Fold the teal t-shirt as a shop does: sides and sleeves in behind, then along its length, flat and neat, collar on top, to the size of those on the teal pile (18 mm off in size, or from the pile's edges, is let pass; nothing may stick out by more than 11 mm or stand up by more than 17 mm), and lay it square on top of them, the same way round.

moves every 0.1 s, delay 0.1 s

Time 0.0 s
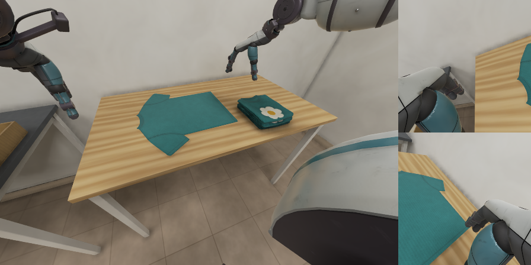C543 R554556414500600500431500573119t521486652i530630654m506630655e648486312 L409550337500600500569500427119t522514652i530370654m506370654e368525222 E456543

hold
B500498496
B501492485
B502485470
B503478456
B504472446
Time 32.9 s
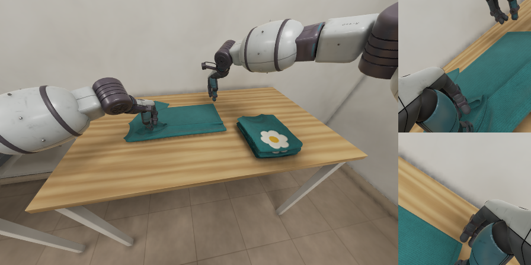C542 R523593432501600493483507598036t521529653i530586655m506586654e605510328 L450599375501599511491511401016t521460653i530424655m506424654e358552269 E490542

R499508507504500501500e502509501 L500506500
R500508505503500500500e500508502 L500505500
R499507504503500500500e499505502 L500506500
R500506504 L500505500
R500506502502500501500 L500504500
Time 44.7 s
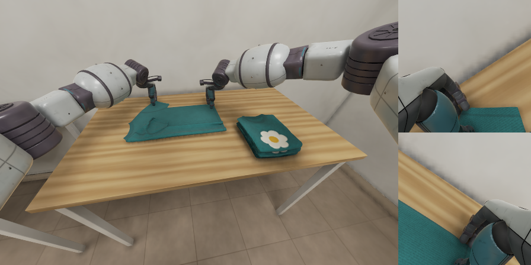C542 R521607435500600501483499599022t522538652i530579653m506583654e604518330 L433606444500600503516503401022t522461652i530420653m506417653e401550308 E490542

R501502498t503528490i500483495m500490497 L501501498t503473490i500517495m500509497
R500500497i500488497m500493498 L500500497t502482493i500512496m500507498
R500499497t501514495i499487496m500495499 L500500497i500511497m500505499
R501500497t501515494i499486495m500495499 L501500497t502486495i499513497m500504500
R501501497t502516493i499484494m500495499 L501500497t502485494i500514496m501504500
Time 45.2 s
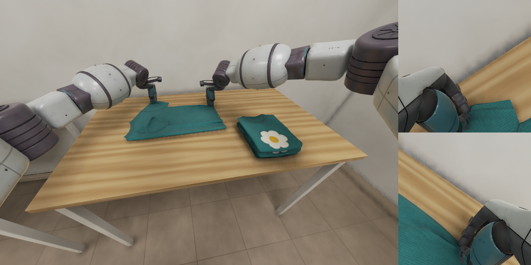C542 R521608433500600501483499599000t523555648i530572652m506572651e606518329 L434606443500600503516503401000t523445648i530427652m506429651e399550306 E490542

R501501497t502517493i500483494m500495499 L500500497t502483493i500516494m501504499
R500501497m500495499 L500501497t502482493i500517494m500505499
R500501497t503518493i499483494m500495499
Ri499483494m501494499 L501500499t502482493i498518494
R501501500t503517493i499484494 Lm500503500
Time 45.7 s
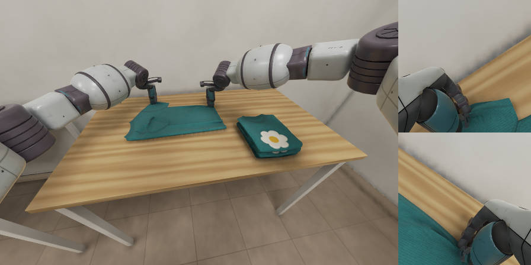C542 R521607432500600501483499599000t522555649i530569653m506569652e606517329 L434606441500600503516503401000t522443649i530427654m506433650e398551306 E490542

Rt503515494i499486495 L500501500t502485494i499518494
Rt503518493i499485494m500494498 Lt503483493i500520493m500503500
Rt503521491i499483493m500493497 Lt503480491i500521492m501504499
R501502500t504522490i499482492m500492497 L500501500t503479490i499522491m501504498
Rt504522490 Lt503478490m500504498
Lm500503499
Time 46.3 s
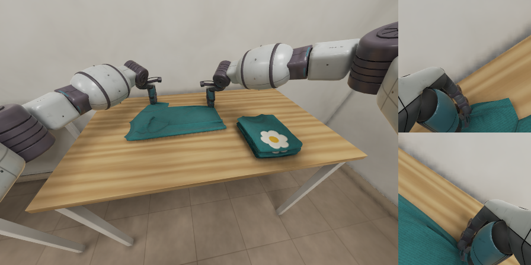C542 R521607432500600501483499599000t521556650i530567653m506569653e607517329 L434606441500600503516503401000t522443649i531428654m507436650e398551306 E490542

Ri498482492m501492496
Rt504522490 Li498522491
Lm500503499
hold
Ri502481492m500491496 Lt504478490i498523491
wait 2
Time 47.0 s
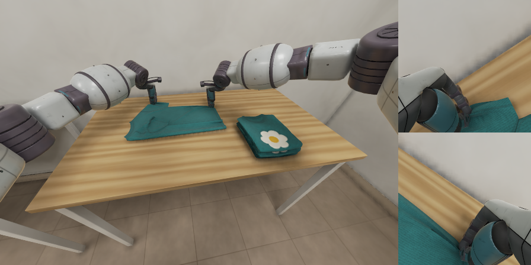C542 R521607432500600501483499599000t520556650i528567653m506568653e607517329 L434606441500600503516503401000t521443650i530428655m506438651e398551306 E490542

Ri501481492 Lt504477489i499524490m500503499
hold
Rt505523490
Rt504522490i496482492m501494497 Lm501504498
Ri495482492
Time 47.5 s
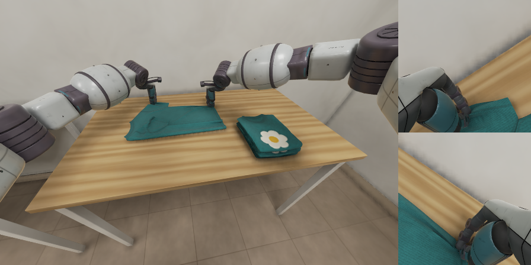C542 R521607432500600501483499599000t521559649i534565653m506563651e607517329 L434606441500600503516503401000t520443650i529428655m506438651e398551306 E490542

hold
Ri498480491m500495498
Rt505521490
hold
Ri493485493m501495498
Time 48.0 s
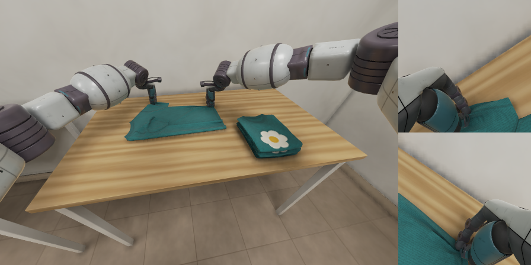C542 R521608432500600501483499599000t521563648i536560652m506563652e606517329 L434606441500600503516503401000t521443650i529428655m506438651e398551306 E490542

R500499500 L500499499
R500497500501500500500m501494497 L500495498
R500496499503500500500i497486493 L500490497502500500500
R500494498503500500500 L501486496503500501500
R500492497503500501500m501493497 L501485493503500501500
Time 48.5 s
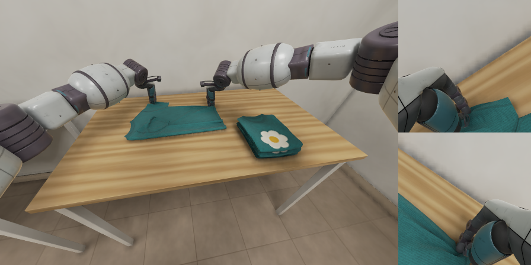C542 R522607431500600503483497599000t520566647i533560652m506564652e608516328 L434603440499600505516505401000t521443650i529428655m506438651e395549304 E490542

R500492497503500501500i495488494 L501486491503500500500
R500494497504500500500 L501488489502500500500e486493492
R500495497504500501500i496487494 L501489488502500500500
R501496496503500501500i498486493 L502490487503500500500
R501496495503500501500i497486493 L501493486503500501500
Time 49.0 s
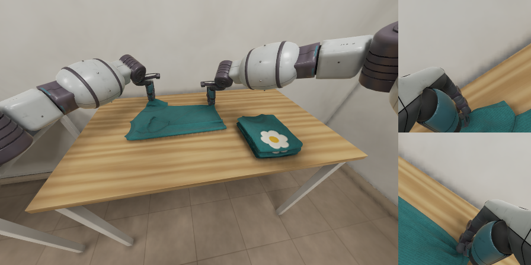C542 R522603430498600510483490598000t520566647i533559652m505564652e612515326 L435596435498599510516510402000t521443650i529428655m506438651e387547299 E490542

R500496496503500500500i495489494 L502494486
R500498496502500500500m501493497 L501496487501500500500
R501499497501500500500t504514493 L501497491
hold
L501500500500500500500
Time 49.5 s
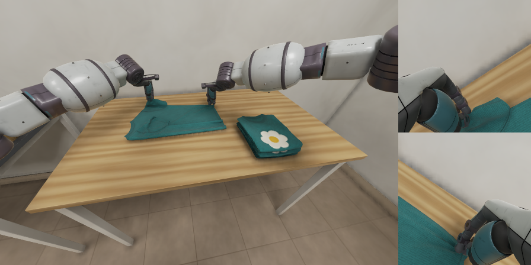C542 R522601428498599514483486598000t521567647i534558652m506564653e614514325 L435593429498599514516514402000t521443650i529428655m506438651e382547296 E490542

Rt502508496i497492497m500495498
Rt501501498i497496499m500497499
Rt500495501i498500501m500499501
Rt499489503i499504503m500502502
Rt498487504i500506503m500503502
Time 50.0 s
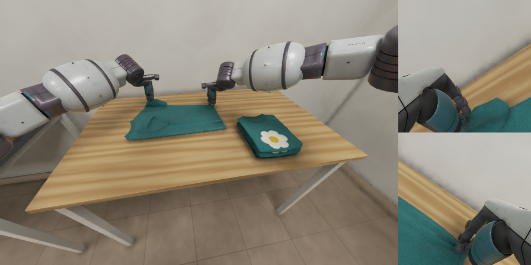C542 R522602428498599513483486598000t520565647i533560653m505564653e614514325 L435593429498599514516514402000t521443650i529428655m506438651e382547296 E490542

Rt498487503i501506502m499504502
hold
Rt497488502i502506501
Ri503507502
Rt497489502i503508502m499506503
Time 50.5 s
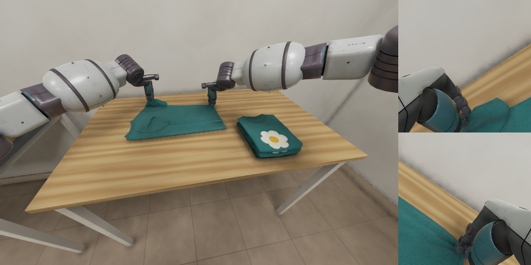C542 R522602428498599513483486598000t519562646i533559654m505562653e614514325 L435593429498599514516514402000t521443650i529428655m506438651e382547296 E490542

Ri503509502
Rt496489503
hold
Rm498507504
hold
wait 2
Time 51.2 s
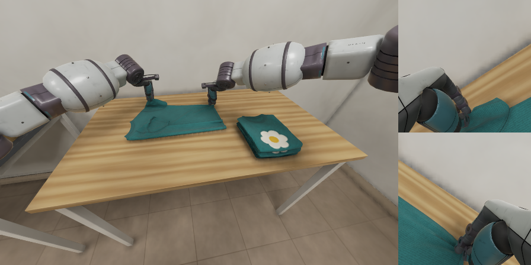C542 R522602428498599513483486598000t516556646i534559654m503567655e614514325 L435593429498599514516514402000t521443650i529428655m506438651e382547296 E490542

Rt502508498i500499500m501496498
Rt505522493i499490496m502492496
Rt506528489i497486492m502489494
Rt504518493i497491495m502492496
Rt502507497i498501500m502495497
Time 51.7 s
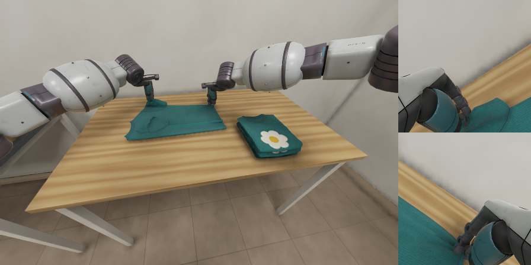C542 R522602428498599513483486598000t519565645i534553651m503565654e614514325 L435593429498599514516514402000t521443650i529428655m506438651e382547296 E490542

Rt500497502i499505502m502498499
Rt499490504i499507503m501500500
Rt498485505i500508503m501502500
Ri501507503
Rt497486504m501501500
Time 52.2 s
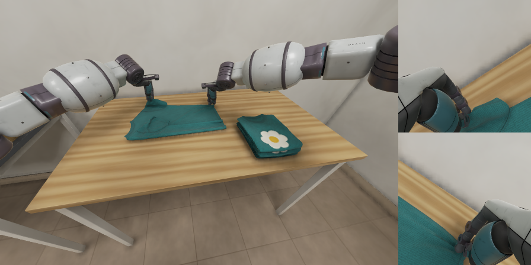C542 R522602428498599513483486598000t519565645i533560653m504567654e614514325 L435593429498599514516514402000t521443650i529428655m506438651e382547296 E490542

Rt497486504i502507502
Rt496486504
Ri503508502m500501501
hold
Rt496478505i503509504
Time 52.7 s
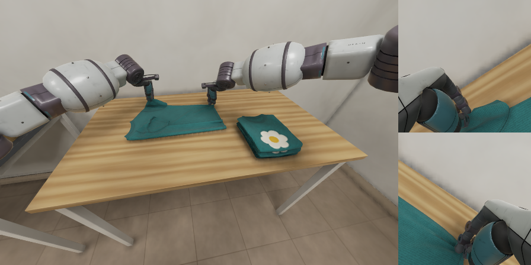C542 R522602428498599513483486598000t519563644i533559653m504566654e614514325 L435593429498599514516514402000t521443650i529428655m506437651e382547296 E490542

Rt496480505m500499501
Rt497484504
Rt500493502i499500500
Rt502496502i498499500m501499500
Rt503498501i497498499
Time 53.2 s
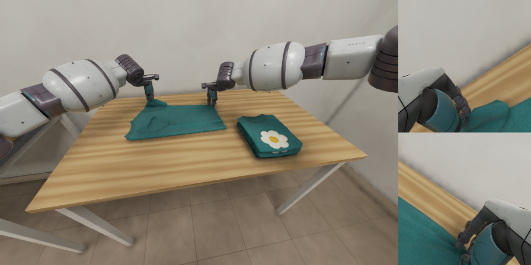C542 R522602428498599513483486598005t516541650i535567656m505565655e614514325 L435593429498599514516514402000t521443650i529428655m506437651e382547296 E490542

Rt503497501
Rt503506499i497492498m500496498
Rt503518495i497485494m501492496
Rt504529489i497479490m501489494
Rt503522491i498485492m501493495
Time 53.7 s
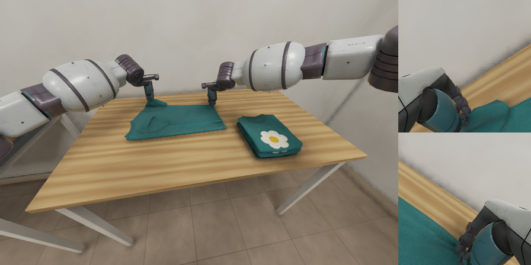C542 R522602428498599513483487598000t519549649i530558653m506559652e614514325 L435593429498599514516514402000t521443650i529428655m506437651e382547296 E490542

Rt503513495i501491495m500497498
Rt504506498i505494498m501500500
Rt503498500i504499500m500502501
Rt500490502i500505502m500504502
Ri500505502
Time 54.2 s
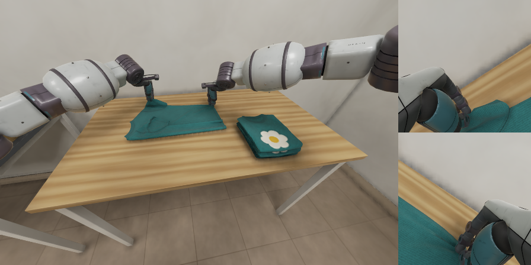C542 R522602428498599513483486598000t519546649i532560654m506562653e614514325 L435593429498599514516514402000t521443650i529428655m506438651e382547296 E490542

Rt500495502i500502501m500501501
Rt502512497i499491496m500496498 L500500499
R500499498501500500500t504526491i498483491m501492495 L501500494501500500500
R501498496503500500500t504526490i498484491m501492495 L502499489502500500500
R501497494503500501500t503516494i496491496m501495498 L502498485503500501500
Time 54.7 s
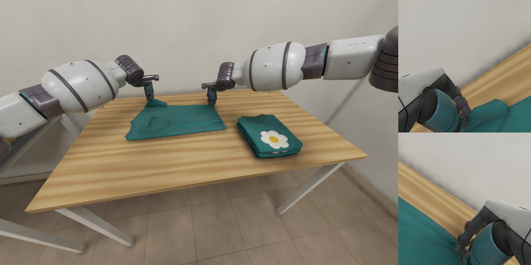C542 R522601427498599515483485597000t519552648i533556651m506560652e615514324 L436593426497599515516515403000t521443650i529427655m506437651e380548294 E490542

R501497493503500501500t503507497i498496498m500498499 L502498483504500501500
R501498493504500501500t503500500i503497499m499500500 L502499482504500500500
R501498493504500500500t501493502i500503501m499502501 L502499482503500500500
R501498493504500500500t500488503i499507503m500504502 L503499482503500501500e488499489
R500497493504500501500t501489503 L503499483503500501500
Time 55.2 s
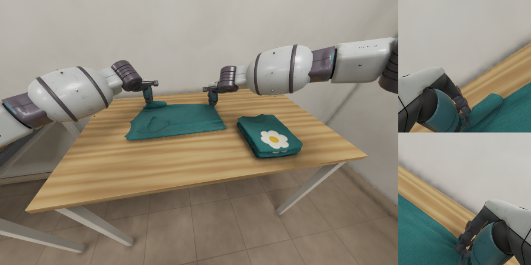C542 R523600424497597522484478596000t519546650i532561654m505562654e619515322 L437592417496597522516523404000t521443650i529427655m506437651e373549287 E490542

R501498494503500501500t501495502i500502501m500501501 L502498486503500500500
R501499496502500500500t502512497i499491496m500496498 L502499489502500500500
R500500498501500500500t504525491i498482491m501491495 L501500494
Rt504527489i498482491m501491495
Rt503517493i497490495m501495497
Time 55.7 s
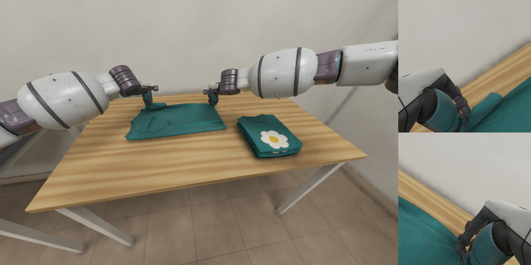C542 R523599422496597525484474595000t520550648i533557652m506559652e621516321 L438591413496597526516526405000t521443650i529427655m506437651e370550284 E490542

Rt502508497i498495497m500498499
Rt503501500i502498499m500501501
Rt501493502i499503502m499503502
Rt500488503i499506503m500504502
hold
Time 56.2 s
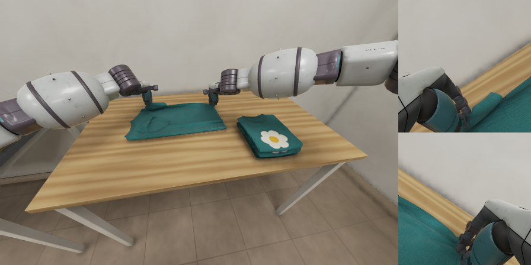C542 R523599422496597525484474595000t520545650i532562654m505562654e621516321 L438591413496597525516526405000t521443650i529427655m506438651e370550284 E490542

Rt501503499i499497498m500499499
Rt503520493i499486493m500494496
Rt504529489i498481490m501491495
Rt503521492i498487494
Rt503511496i499492496m501498499
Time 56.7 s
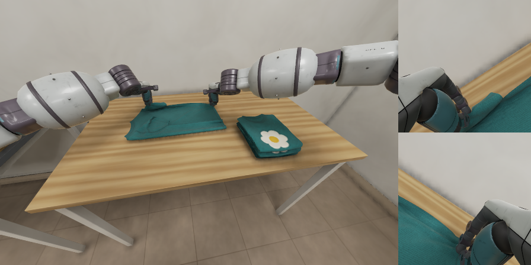C542 R523599422496597525484474595000t519550649i531559652m506559652e621516321 L438591413496597525516526405000t521443650i529427655m506438651e370550284 E490542

Rt502504498i500496498m500500501
Rt500496501i497503501m500502501
Rt500489503i499506503m499504502
Rt500489503
Rt501495502i499501501m500501501
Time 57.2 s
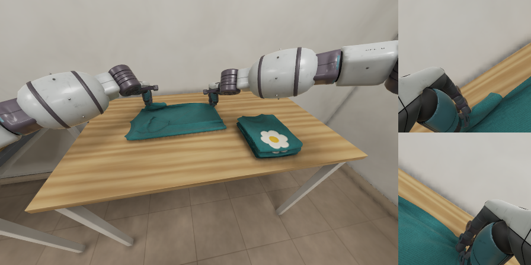C542 R523599422496597525484474595000t520544650i532563655m506563654e621516321 L438591413496597525516526405000t521443650i529427655m506438651e370550284 E490542

Rt502513496i498490495m501496498
Rt504526490i498482491m501491495
Rt504526490i498484491m501491495
Rt502514495i497492496m500496498
Rt502505499i496499499m500499500
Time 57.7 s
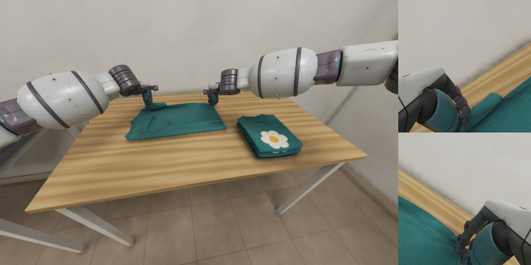C542 R523599422496597525484474595000t519551648i531558652m506559652e621516321 L438591413496597525516526405000t521442650i529427655m506438651e370550284 E490542

Rt502497501i499500500m500501501
Rt501490503i499505502m500504502 Lt504477489
Rt500488503i500505502m499504502
hold
Rt501504499i500497499m500499499
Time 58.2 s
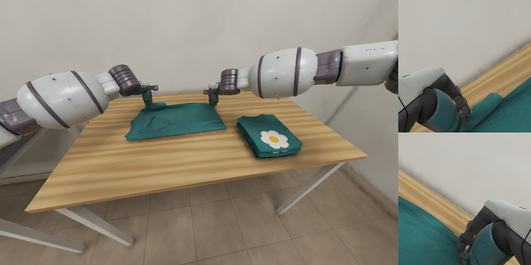C542 R523599422496597525484474595003t519540651i531564654m505564654e621516321 L438591413496597525516526405000t521441650i529427655m506437651e370550284 E490542

Rt503519493i499487494m501494496
Rt504529489i498481491m501490495 Li500526489
Rt503522491m501493496
Rt503513496i501490496m500497499
Rt504506498i505494498m501500500
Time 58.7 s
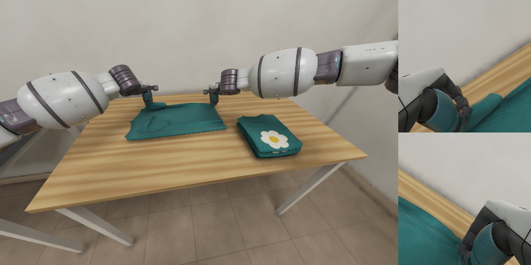C542 R523599422496597525484474595000t518549649i527560653m506559652e621516321 L438591413496597525516526405000t521441650i531428655m506437652e370550284 E490542

Rt503498500i504499500m500502501
Rt500491502i500505502m500504502
Rt500490502i500506502m499504502
Rt500494502i500503501m500502501
Rt502511497i499492496m500497498
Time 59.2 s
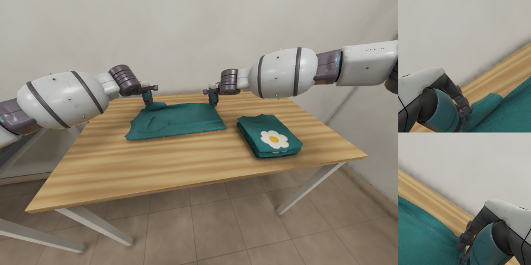C542 R523599422496597525484474595003t520540651i532564655m505563654e621516321 L438591413496597525516526405000t521441650i531428655m506437651e370550284 E490542

Rt503525491i498483492m501492496
Rt504527489i498483491m501491495
Rt503517493i498489494m501495497
Rt502508497i500493497m500499499
R500500499501500500500t502501500i502497499m500501501 L501499497501500500500
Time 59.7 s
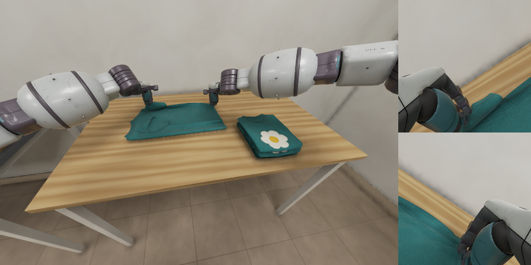C542 R523599422496597525484474595000t520550648i532559652m506559652e621516321 L438591413496597525516526405000t521441650i531428655m506437651e370550284 E490542

R501500497502500500500t500494502i499503502m499503502 L501497493502500500500
R501500496503500501500t500489503i499506502m499504502 L502496488504500501500
R501499495504500501500 L502496486504500501500
R501500494504500501500t501501500i500498499m501500500 L503497484504500501500
R501501494505500501500t502517494i499488495m501494497 L503497483505500501500e490501488
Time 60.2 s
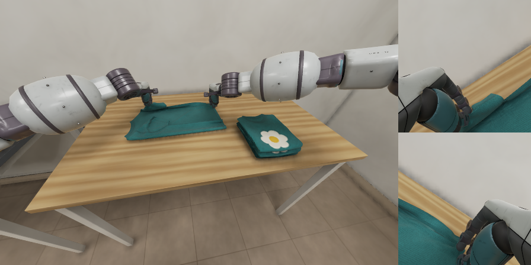C542 R523598420495595531484469594002t520541651i531564654m505563654e624518319 L439589407494595532516532407000t521441650i531428655m506437651e366551280 E490542

R501502494505500501500t504529489i498480491m501491495 L503499481506500501500e489503486
R501501493505500500500 L504500480506500501500e490504487
R502501493505500500500t503514495i501489495m500497498 L503502480505500501500
R501502493505500501500t503506498i504493497m500499500 L503502480505500501500
R501502494505500501500t502499500i503498499m500502501 L503503480506500501500
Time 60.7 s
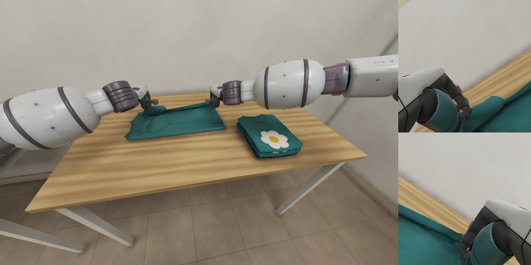C542 R524599417493592540485460590000t520549649i532560653m506559652e628522317 L440589396493590542515543411000t521441649i531428655m506437651e361554273 E490542

R501503494505500501500t500491502i500504502m500504502 L504505481506500501500
R501502495505500501500t500490502i500505502m500504502 L503506483505500501500
R501503495505500501500t500492502 L502506484504500501500e494505490
R501503495504500501500t501509498i499493497m500497499 L502506486504500500500e495503491
R501503496503500500500t503524492i499484493m501493496 L502506487503500500500
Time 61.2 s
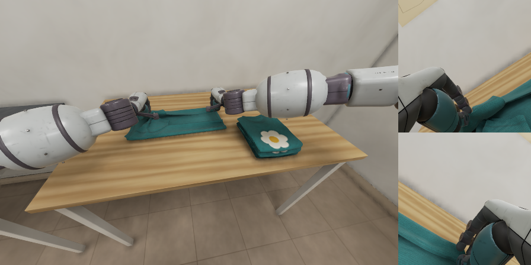C542 R524600414492588547486452586001t520542651i531563654m506562654e631526316 L442591387492586551514551415000t521440649i531428655m506437651e357558267 E490542

R501501498502500500500t504528489i498481491m501491495 L501505491502500501500
R500501499t503518493i498488494m501495497
Rt502509496i498493496m500498499
Rt502502499i500497498m500501500
Rt500495501i498503501m499503501
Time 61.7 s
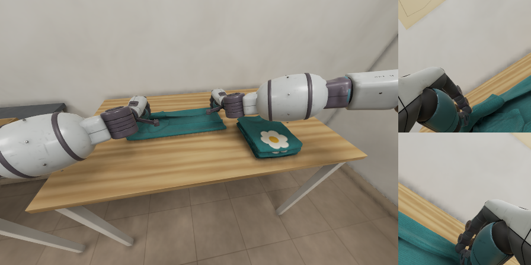C542 R524601413492587549486450586000t520549649i532560652m506559652e631527316 L442593385491585552514553416000t521440649i531428655m506437651e357559265 E490542

Rt500489503i500505502m499504502
Ri500505502m500503502
R501501499501500500500t501497501i500501501m500501501 L501501498
R501502497t502514496i499490496m501496498 L501503495501500500500
R501502495t503527491i498482492m501492496 L501505492502500500500
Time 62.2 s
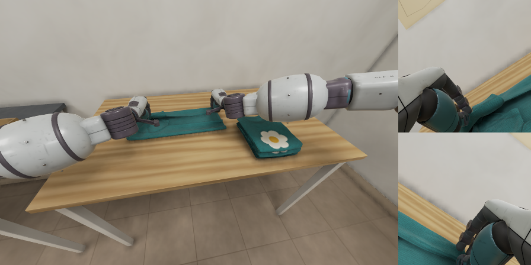C542 R525601413492586550486450585000t521544650i531561654m506562653e632528315 L442593384491585553514553417000t521440649i531428655m506437651e357560265 E490542

R501502494501500500500t503526490i498483491m501492495 L501506490502500500500
R501502493t503516494i498488495m500496498 L501506489502500500500
R501503493501500500500t502508497i499493497m500499499 L501506489502500500500
R501503494t501501500i500497499m500501501 L502507489502500501500
R501503494501500500500t500493502i498503501m500503502 L502507489502500501500
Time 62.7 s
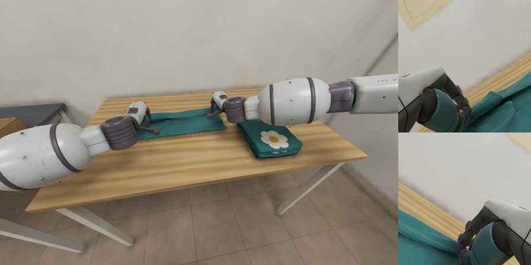C542 R525602410492586551486448584000t520549649i532560653m506560652e633529314 L443596379491582556514557419000t521440649i531428655m506437651e355563261 E490542

R500502494t500489502i499505502m499504502 L502505491502500500500
R500502495501500501500 L501505493502500500500e498501496
R501502497t501504498i500496498m500499499 L500503496
R501501499t502520494i499486494m501494497
Rt504529489i498481490m501491495
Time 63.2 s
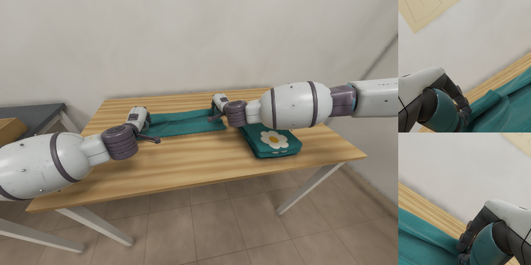C542 R526603408491585552486447584000t521547649i531559653m506560653e634530314 L443598376490581558513559420000t521440649i531428655m506437651e355564260 E490542

Rt503521492i498486493 L500500500
Rt502512495i499491495m500497498
Rt502504498i502495498m500501500
Rt502497501i503499500m500503502
Rt500490503i501504502m500504503
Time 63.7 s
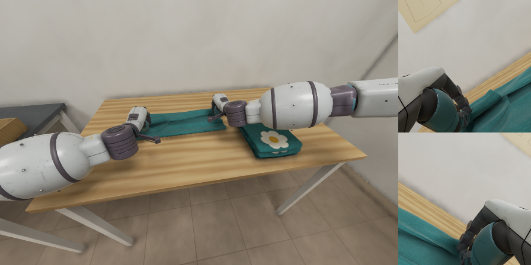C542 R526603408491585552486447584000t520548649i531561653m506560652e634530313 L443598376490581558513559420000t521440649i531428655m506437651e355564260 E490542

Rt500490503i501505502
Rt501497501i500501500m500501500
Rt502514496i499490496m500496497
Rt504527490i498482491m501491495
Rt503525490i498483492
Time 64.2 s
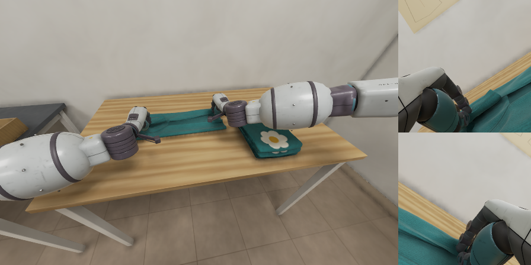C542 R526603408491585552486447584000t521549649i533559652m506559652e634530313 L443598376490581558513559420000t521440649i531428655m506437651e355564260 E490542

Rt502515494i497490495m500496498
Rt502507497i497496498m500499499
Rt502499500i500498499m499501501
Rt500492502i499503501m499504502
Rt500489503i500505502m499505502
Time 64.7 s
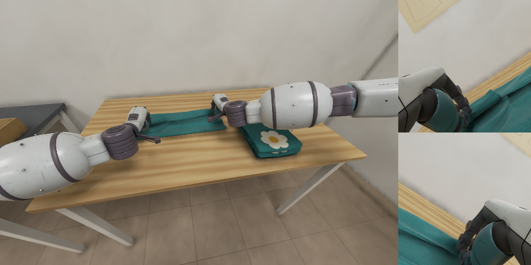C542 R526603408491585552486447584000t520548649i531560653m506560653e634530313 L443598376490581558513559420000t521440649i531428655m506437651e355564260 E490542

Ri500505502m500503501
Rt501506498i499496498m501498499
Rt503521493i498486494m501493497
Rt504528489i498481491m501491495
Rt503519493i499487494m500494497
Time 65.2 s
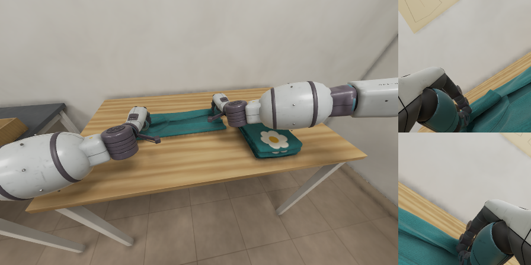C542 R526603408491585552486447584000t520549649i529560653m506559652e635530313 L443598376490581558513559420000t521440649i531428655m506437651e355564260 E490542

Rt503511496i501491496m500498499
Rt502503499i501496498m500501500
Rt500495501i497503501m500503501
Rt500489503i498506502m500504502
hold
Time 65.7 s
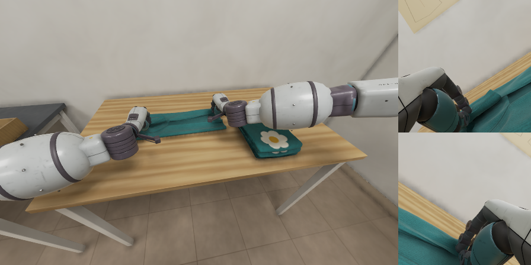C542 R526603408491585552486447584000t520548649i532561653m506561653e635530313 L443598376490581558513559420000t521440649i531428655m506437651e355564260 E490542

Rt501500500i499499500m500499500
Rt502512497i499492497m500496498
R500500500499500499500t501510498i499495498m500499499 L500500499499500500500t503486493i498520492m500502499
Rt500501501i501506501m500507501 L500501499498500500500t501500500i499511496m500497501
R500499500498500500500t500492503i501515503m500515502 L500500500497500500500t500514504i499501499m500490503
